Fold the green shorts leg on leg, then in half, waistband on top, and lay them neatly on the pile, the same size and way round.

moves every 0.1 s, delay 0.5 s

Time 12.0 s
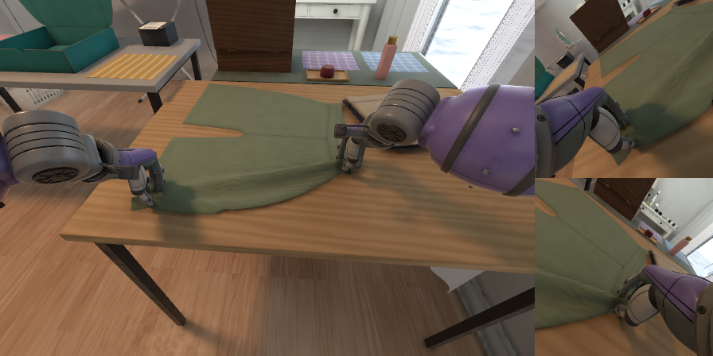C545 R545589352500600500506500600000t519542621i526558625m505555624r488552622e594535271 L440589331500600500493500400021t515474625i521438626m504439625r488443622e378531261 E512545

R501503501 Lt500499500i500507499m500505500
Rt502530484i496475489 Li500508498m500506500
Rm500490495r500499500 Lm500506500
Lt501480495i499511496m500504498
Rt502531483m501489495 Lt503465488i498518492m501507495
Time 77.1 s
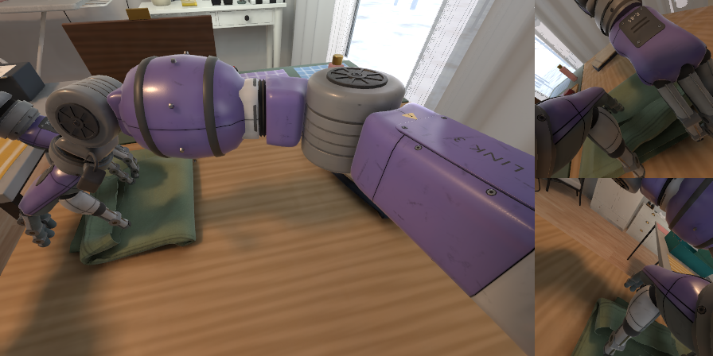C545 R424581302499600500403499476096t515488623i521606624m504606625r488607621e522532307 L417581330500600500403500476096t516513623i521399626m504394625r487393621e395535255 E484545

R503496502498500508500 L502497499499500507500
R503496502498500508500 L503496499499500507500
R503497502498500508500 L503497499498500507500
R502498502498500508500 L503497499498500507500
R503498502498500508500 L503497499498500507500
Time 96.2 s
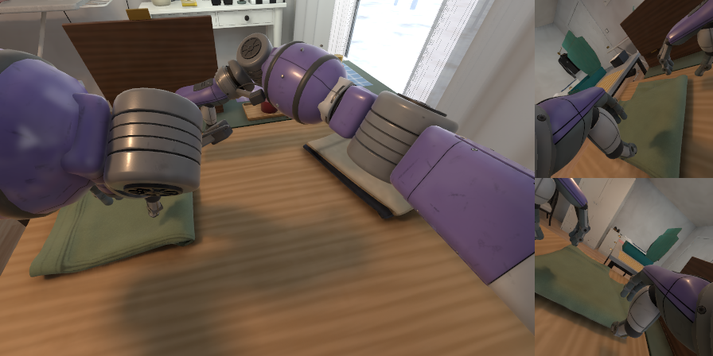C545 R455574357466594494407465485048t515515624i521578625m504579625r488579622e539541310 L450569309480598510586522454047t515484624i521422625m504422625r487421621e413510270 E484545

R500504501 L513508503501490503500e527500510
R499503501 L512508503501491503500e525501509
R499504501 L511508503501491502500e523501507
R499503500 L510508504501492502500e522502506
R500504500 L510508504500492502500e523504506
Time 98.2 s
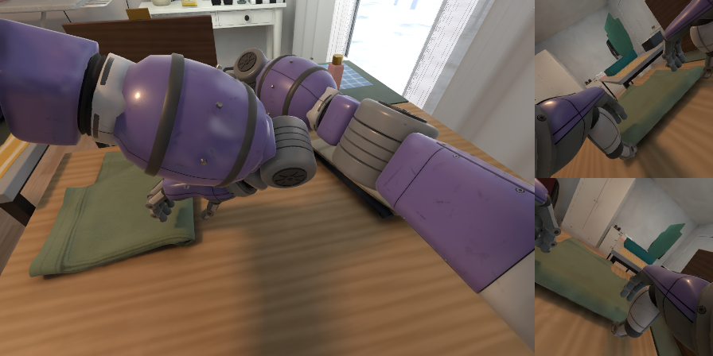C545 R453582358466594494407466485048t515515624i521578625m504579625r488579622e534543309 L464582313466594502594534494047t515484624i521422625m504422625r487421621e445511283 E484545

R497507500 L497506500
hold
hold
hold
R500501500t500500501
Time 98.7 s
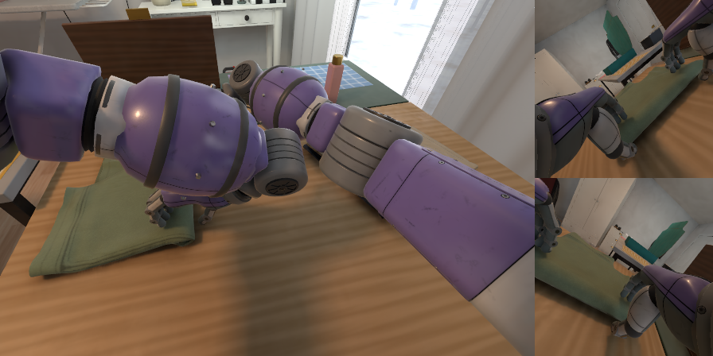C545 R451587358466594494407466485048t515515624i521578625m504579625r488579622e530545308 L462586313466594502594534494047t515484624i521422625m504422625r487421621e443515283 E484545

L500501500
hold
L499502500
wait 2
L500501500
Rt500499500
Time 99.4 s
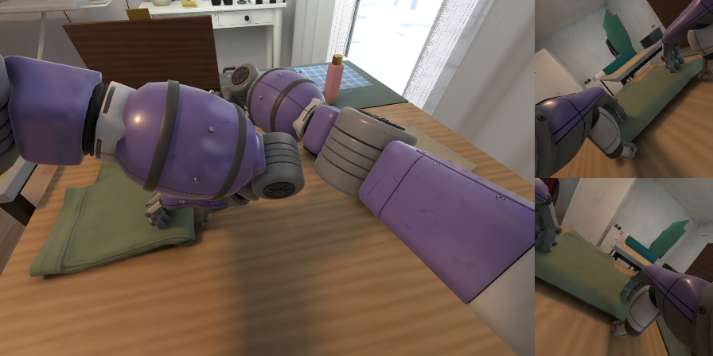C545 R450587358467594495407466485048t515516625i521578625m504579625r488579622e529544308 L461587313466594502594534494047t515484624i521422625m504422625r487421621e443515284 E484545

Lt500501500
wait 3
Rt500504500i500496500m500496500r500496500 L499501500t500496500i500504500m500505500r500504500
R498502500t500505500i500495500m500495500r500495500 L498502501i500505500r500505500
R497502499r500495500 L497502501t500496500m500505500r500505500
R496501499t500505500i500496500m500495500r500495500 L496501500t500496500i500505500m500505500r500505500
R497501500t500504500i500496500m500495500r500495500 L496500500i501505500m500505500r500505500
R496501500t500504500m500495500r500495500 L496500500t500497500i501505500m500505500r500505500
R496500499t500504500i500496500m500495500r500495500 L497500501t500496500i500505500m500505500r500505500
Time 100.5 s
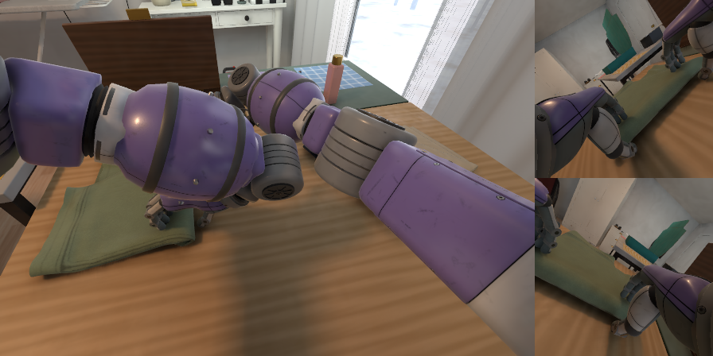C545 R450587358467594495407466485042t515518625i521575625m504576625r488576622e528544308 L461588313466594502594534494041t515482624i521425625m504425625r487424622e443516284 E484545

R497500499t500505500i500496500m500495500r500495500 L497501501t500496500i500505500m500505500r500505500
R497501500t500505500m500495500r500495500 L497501501t500496500i500505500m500505500r500505500
R496502500t500505500i500496500m500495500r500495500 L496502500t500496500i500505500m500505500r500505500
R496502499t500505500i500496500m500495500r500495500 L496502500t500495500i500505500m500505500r500505500
R496503499t499506499m500495500r500495500 L496502500t500495500i500506500m500505500r500505500
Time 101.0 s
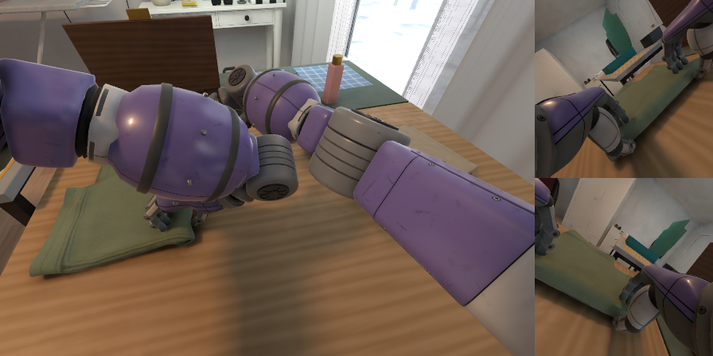C545 R448588358467594494407466485030t515524625i521569625m504569625r488569622e526544307 L459588314466594502594534494030t515478624i521432625m504432625r487432622e441516283 E484545

R496503500t499506500i500496501m500495500r500495500 L497502500t499495500i500506500m500506500r500505500
R496502500t499506499i500496500m500494499r500495500 L497501500t499494500i500507500m500506500r500505500
R497501499t500506500i500495500m500494500r500495500 L497501500t499493499i500508499m500506499r500505500
Rt500503499i500493499m500494499r500495500 Lt499492499i500509499m500507499r500505500
Rt500502499m500494499r500495500 Lt499496499i500509499m500507499r500506500
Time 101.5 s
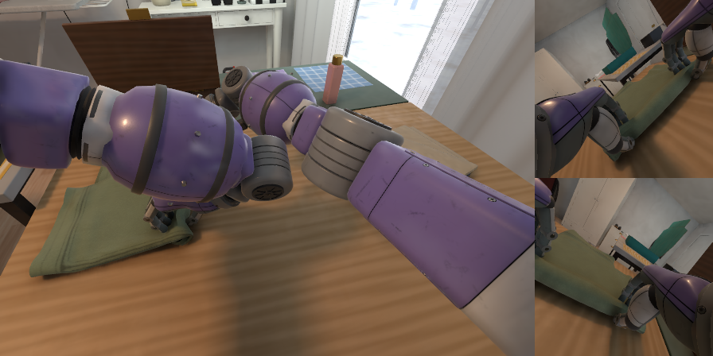C545 R446588358466594495407466485019t516529625i521564625m504562626r488561622e524544306 L457588314466594502594534494019t516473625i521438626m504439626r487439622e440516283 E484545

Ri500493499m500493499r500495500 Lt499497499i499509498m500506499r500506500
Ri500494499m500493499r500495500 Li499504499m500507499r500506500
Ri500494500m500493499r500494500 Lt499490498i499507498m500503498r500505499
Ri500494500m500497499 Lt501475492i499515494m501506496
Ri500494499 Lt503461484i498523489m501510493
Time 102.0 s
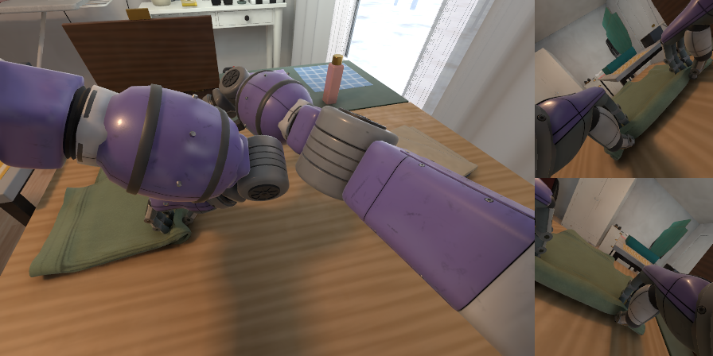C545 R445588357466594495407466485012t515531625i521559626m504557626r488554622e522543306 L456588314466594502594534494011t516471625i522445627m504446626r487446622e439516283 E484545

Ri499494498m500496498 Lt504458480i497526487m501512493
Rt501517496i499491497m501493497 L500501500i496525487
Rt503531489i498483493m501489495 Li497526487m502512494
Rt505543480i497476488m502486493 Lt504461480i497528486m503513494
Ri497475487m501485492
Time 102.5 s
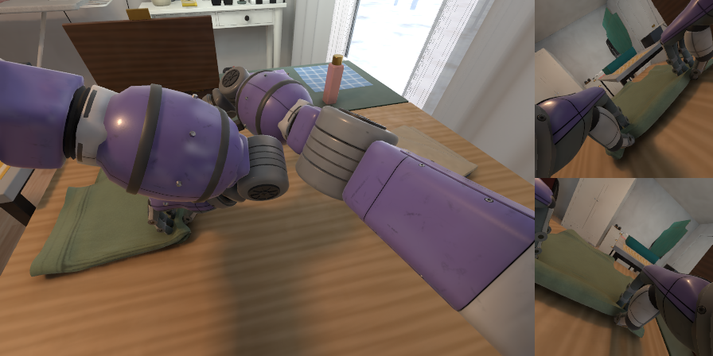C545 R445588357466594495407466485010t515529625i522553626m504553627r487548622e522543306 L456588314466594502594534494005t517468625i522448626m504449625r487452622e439516283 E484545

Rt505540480 Lt503461480m501514493
Ri497475487m503485492
Rt505540480 Lt503460480r501501500
hold
Rt505541480i497474487m502484492 Lm504513493
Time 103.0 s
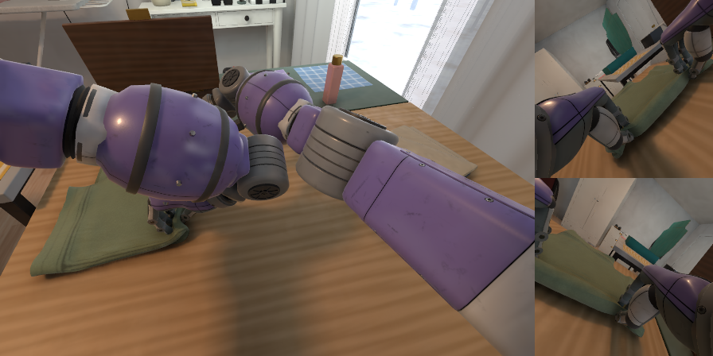C545 R445588357466594495407466485004t515533625i521552626m502551626r487548623e522543306 L456588314466594502594534494003t518466624i522447626m507449626r487452622e439515283 E484545

R500502501 L500501500
R500497501500501500500 L500496499t503459479e501492499
R501491500m502483491 L501490499e502486498
R502486500i497473486 L501484499500501500500e503480497
R502480500500501500500e506497503 L501479500m504513493e501480496
R502476500i497472486e512493505 L501477500500501500500e499481495
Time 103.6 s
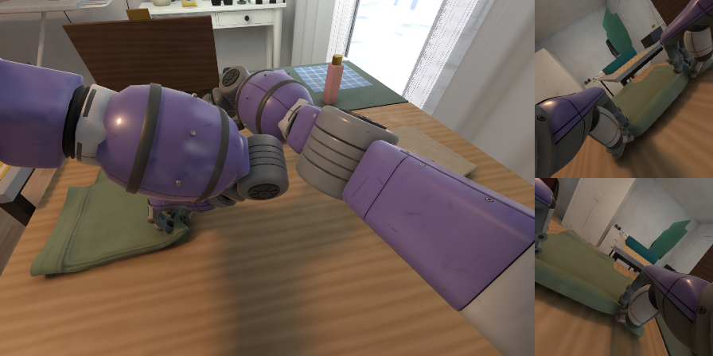C545 R445588357466594495407466485004t515533624i521552626m503552627r487548623e522543306 L456588314466594503594534494002t517466624i521447626m501450626r488452622e439515283 E484545

R503474500500501500500t505541479 L501475500
R503475500 L501475499500501500500
R502473500500501500500 L500473499500501500500
R502476500500501500500 L500476499
R502478500 L501478500
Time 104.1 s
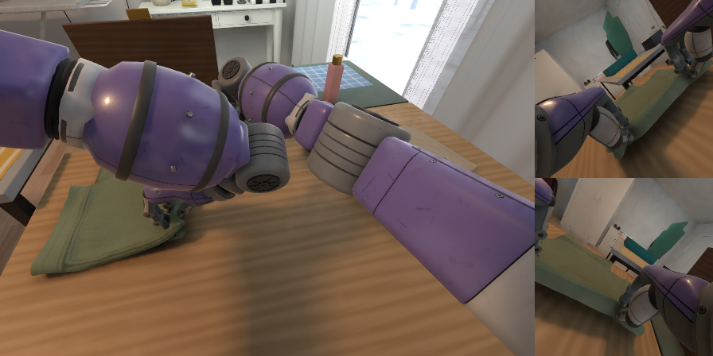C545 R446582357466594495407466486003t515534624i521552626m503551627r487548623e527542308 L457581314466594503594534493002t517466624i521447626m502450626r488452622e440507281 E484545

R501481500500501500500 L501482500499501500500
R501485500 L500486499e499488495
R501492500 L500492499
L500497500
hold
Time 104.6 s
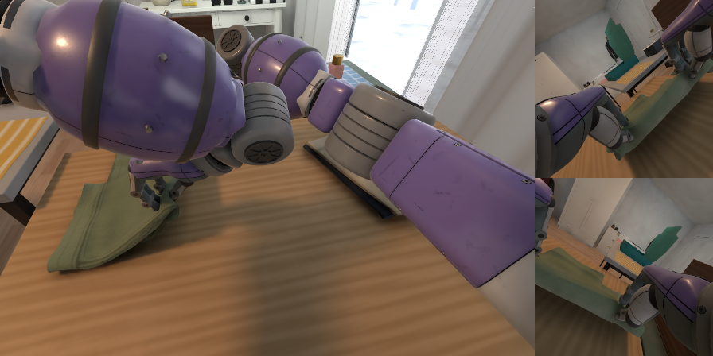C545 R447569357466594496407466488003t515534624i521552626m503551627r487548623e532537310 L457568313466594503594534491002t517466624i521447626m502450626r488452622e438499278 E484545

L500500500
hold
hold
hold
hold
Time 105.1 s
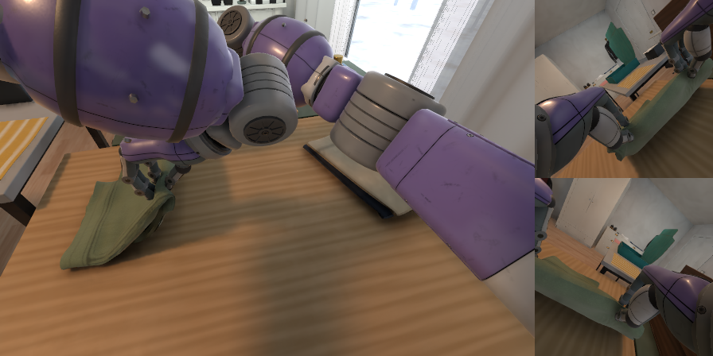C545 R447564357466594496407466488003t515534624i521552626m503551627r487548623e533535310 L457563313466594503594534490002t517466624i521447626m502450626r488452622e438496277 E484545

R501495500500501500500 L500495500
R502490500 L501490500500501500500
R504486501500502500500 L501486500501502500500e500489495
R504485501500502500500 L501485500e501487494
R504483501500503500500 L500483500500502500500e500488494
R505483502500503500500 L501483500499503500500e499489494
R506481502500503500500 L501481501500504500500e499487493
R507480502500504500500 L501480501500504500500e499487492
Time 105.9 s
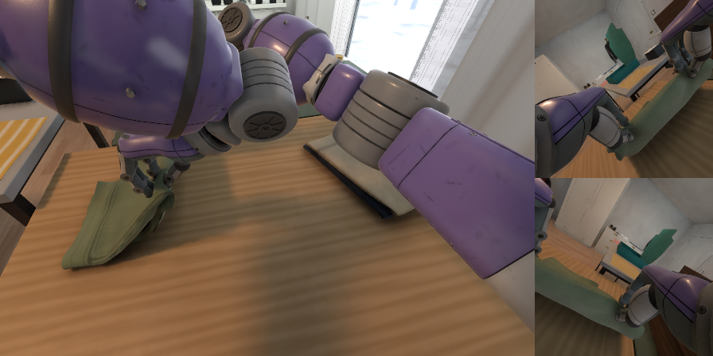C545 R448561357466594496407466489003t515534624i521552626m503551627r487548623e534534311 L457561313466594503593534489002t517466624i521447626m502450626r488452622e438494276 E484545

R508479502500505500500 L501479501500504500500e498486491
R509480503500505500500 L501480501500505500500
R509478503500505500500 L501479502500505500500
R510480503500506500500e514488501 L501479502500506500500i496529485
R511479503500506500500 L501479503500506500500
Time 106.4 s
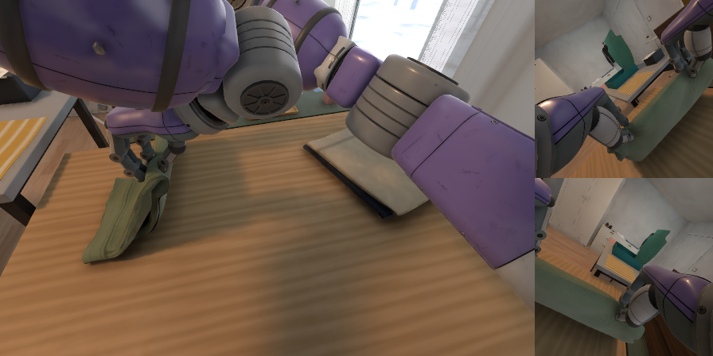C545 R450552358466594498406466494003t515534624i521552626m503551627r487548623e539530311 L458552314466594506593534485002t517466624i521447626m502451626r488452622e437488272 E484545

R512480503500507500500 L500480503500507500500
R512480504500507501500 L500480504500507501500
R512481505500508501500 L500481505500508501500
R514480507500509501500 L501481506501509501500
R514482506500509501500 L500482507501509501500
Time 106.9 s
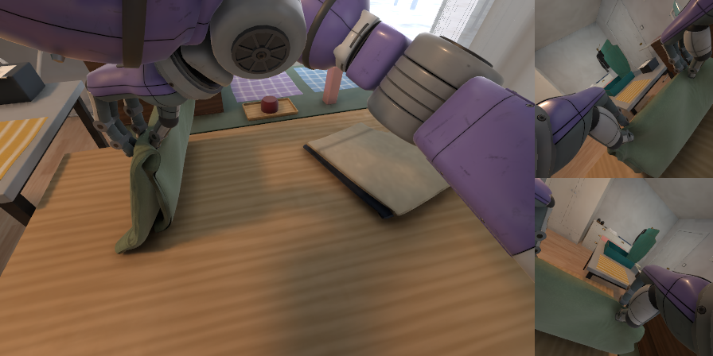C545 R455542360466594501406466503003t515534624i521552626m503551627r487548623e546525312 L458541315467594509591534476002t517466624i522447626m502451626r488452622e436482268 E484545

R515483507500509501500 L500483508501509501500
R515484507500509502500 L500483509500509501500
R514485508500510502500 L499485510501510502500e492499496
R514486507501510502500 L499486510501510502500e491501497
R513487507501509501500 L499488510501509501500e491502497
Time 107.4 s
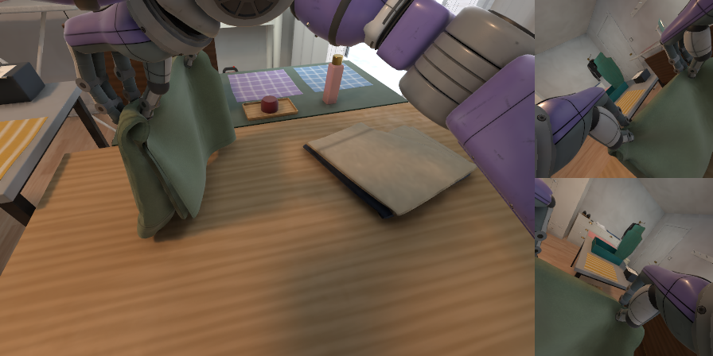C545 R462532362465594506408465516003t514534624i521552626m503551627r487548623e553520312 L458532318468594514586535464002t518466624i522447626m502451626r488452622e433478264 E484545

R514489506501509501500e514491497 L500488510501509501500e492501497
R513490506500509501500e512491497 L500489510501509501500
R512489505501508502500e513493496 L500490509501508502500
R510492505501507501500 L499492508501507501500
R509492504501506501500 L500494507501506501500
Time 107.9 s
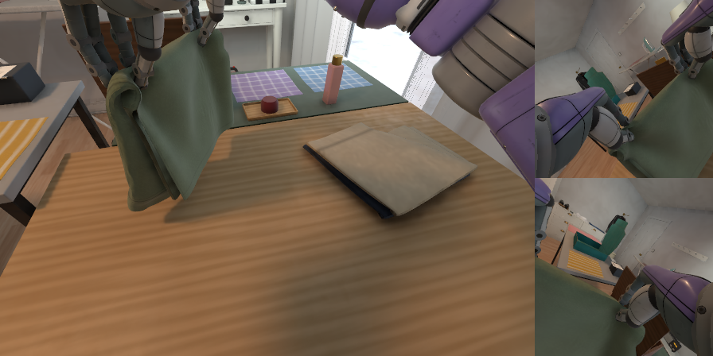C545 R469524366464592513413462531003t514534624i521552626m503551627r487548623e560517311 L458524323468593520578538450002t518466624i522447626m502451626r488453622e429477261 E484545

L500497504
R502499501
hold
hold
hold
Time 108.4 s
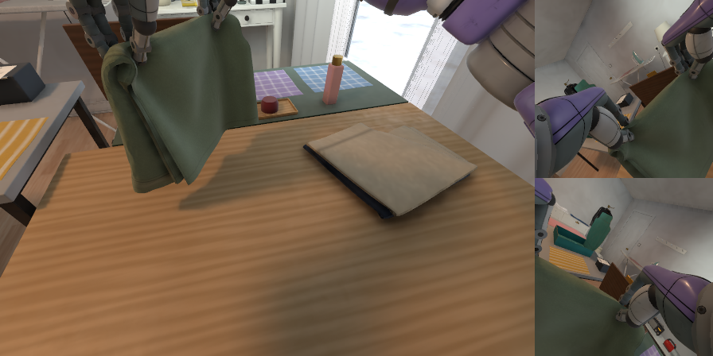C545 R475520370464591519419460543002t514534624i521552626m503551627r487549623e566514309 L458519328470592526569540440002t518466624i522447626m502451626r488453622e426477260 E484545

L500499500500501500500 B500498497
B499493490
B498486481
B497479471
B496474463
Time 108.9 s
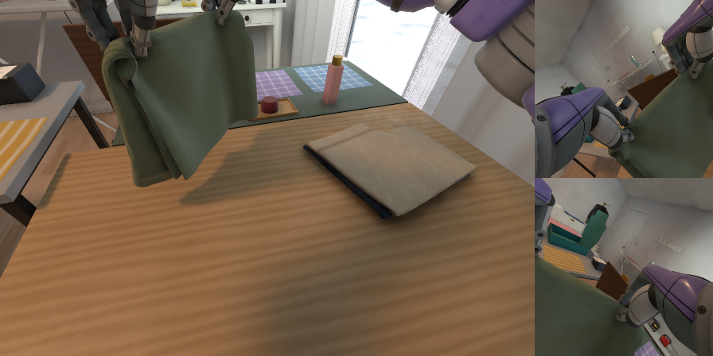C545 R476519370465591520420459544002t514534624i521552626m503551627r487549623e566514309 L458519329469591527568541439002t518466624i522447626m502451626r488453622e426477260 E484545

B495469456
B494466452
B493464449
B493464449
B494466451
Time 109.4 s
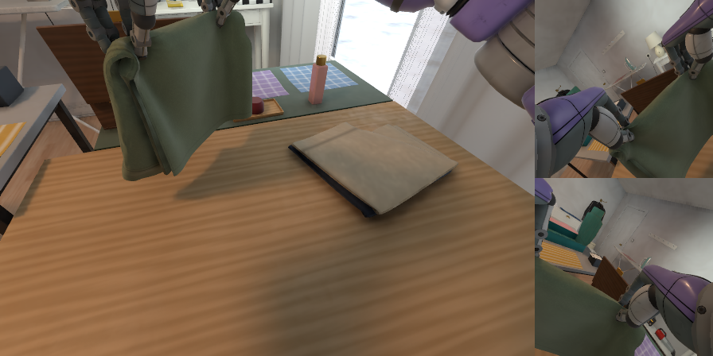C545 R476519370465591520420460544002t513534624i521552626m503551627r487549623e569514308 L458519329470591527568541439002t518466624i522447626m502451626r488453622e428477261 E484545

B495469456
B495473461
B496478469
B498484477
R498499500500501500500 B499491487
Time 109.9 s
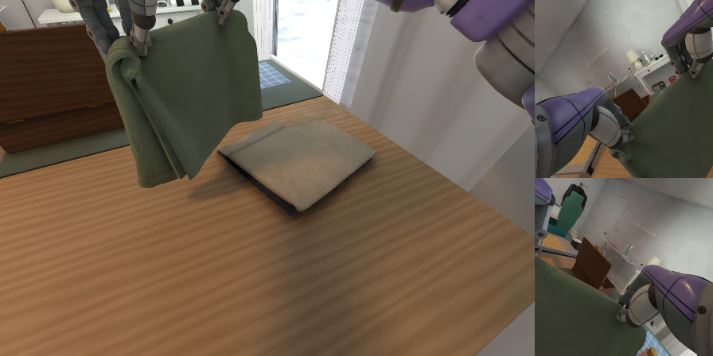C545 R476519370464591520420459544002t513534624i521552626m503551627r487549623e569514308 L458519329470591527568541439001t518466624i522447626m502451626r488453622e429477261 E484545

R498500500
L498500499
hold
hold
hold
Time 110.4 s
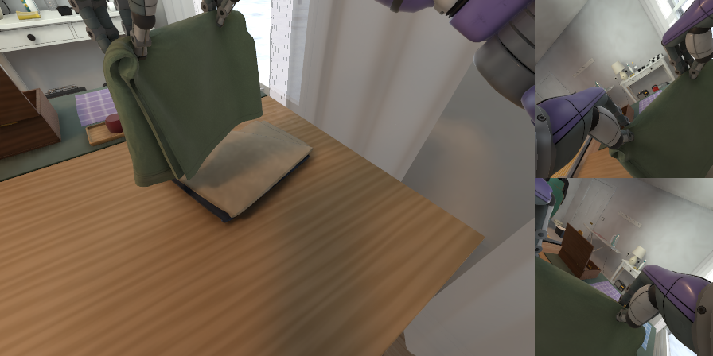C545 R476519370464591520420459544002t513534624i521552626m503551627r487549623e566514309 L458519329469591527568541439001t519466624i522447626m502451626r488453622e426477260 E484545

hold
hold
hold
hold
hold
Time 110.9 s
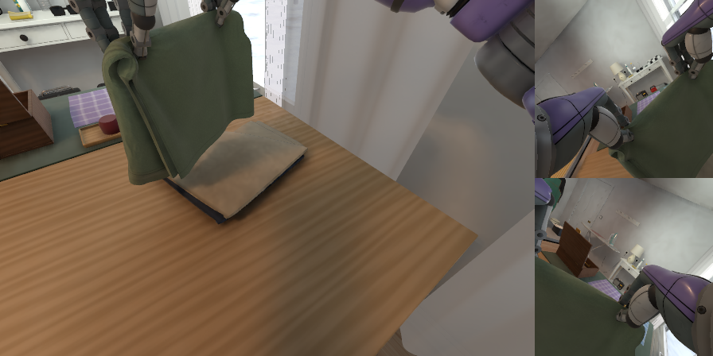C545 R476519370464591520420459544002t513534624i521552626m503551627r487549623e566514309 L458519329470591527568541439001t519466624i522447626m502451626r488453622e426477260 E484545

hold
hold
hold
hold
hold
